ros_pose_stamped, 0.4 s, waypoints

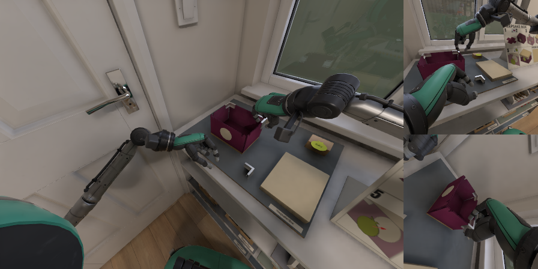R 569 -57 140, 37 -11 -92, 54 83 11, 12, tips 15 28 124, 15 66 125, 6 43 72, -10 40 65, -21 40 58. L 404 81 92, -22 -67 -71, -80 54 -26, 5, tips 15 -32 125, 15 -61 125, 6 -44 74, -10 -40 66, -22 -39 60. Base. Camera 177 26 457, 65 24 -72, 28 -96 -6
right_pose: {position: {x: 0.5692, y: -0.0568, z: 0.1404}, orientation: {x: 0.288, y: 0.938, z: 0.001, w: 0.195}}
right_gripper: {position: 0.0121}
right_thumb: {thumb_x: 0.0149, thumb_y: 0.0276, thumb_z: 0.1243}
right_index: {index_x: 0.0155, index_y: 0.0661, index_z: 0.1252}
right_middle: {middle_x: 0.0063, middle_y: 0.0433, middle_z: 0.0719}
right_ring: {ring_x: -0.0099, ring_y: 0.0405, ring_z: 0.0654}
right_little: {little_x: -0.0215, little_y: 0.0395, little_z: 0.0584}
left_pose: {position: {x: 0.4043, y: 0.0814, z: 0.0920}, orientation: {x: 0.390, y: -0.838, z: 0.277, w: 0.261}}
left_gripper: {position: 0.0051}
left_thumb: {thumb_x: 0.0151, thumb_y: -0.0325, thumb_z: 0.1245}
left_index: {index_x: 0.0155, index_y: -0.0613, index_z: 0.1253}
left_middle: {middle_x: 0.0064, middle_y: -0.0438, middle_z: 0.0742}
left_ring: {ring_x: -0.0100, ring_y: -0.0398, ring_z: 0.0660}
left_little: {little_x: -0.0215, little_y: -0.0386, little_z: 0.0598}
base: {forward: 0.0000, left: 0.0000, turn_left: 0.000}

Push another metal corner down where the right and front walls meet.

right_pose: {position: {x: 0.4735, y: -0.0457, z: 0.1349}, orientation: {x: 0.271, y: 0.961, z: 0.036, w: -0.035}}
right_thumb: {thumb_x: 0.0149, thumb_y: 0.0272, thumb_z: 0.1246}
right_index: {index_x: 0.0152, index_y: 0.0660, index_z: 0.1249}
right_middle: {middle_x: 0.0063, middle_y: 0.0433, middle_z: 0.0739}
right_ring: {ring_x: -0.0099, ring_y: 0.0406, ring_z: 0.0659}
right_little: {little_x: -0.0210, little_y: 0.0395, little_z: 0.0595}
left_pose: {position: {x: 0.4043, y: 0.0814, z: 0.0921}, orientation: {x: 0.390, y: -0.838, z: 0.277, w: 0.261}}
left_thumb: {thumb_x: 0.0157, thumb_y: -0.0327, thumb_z: 0.1245}
left_index: {index_x: 0.0154, index_y: -0.0612, index_z: 0.1253}
left_middle: {middle_x: 0.0063, middle_y: -0.0439, middle_z: 0.0743}
left_little: {little_x: -0.0211, little_y: -0.0391, little_z: 0.0594}
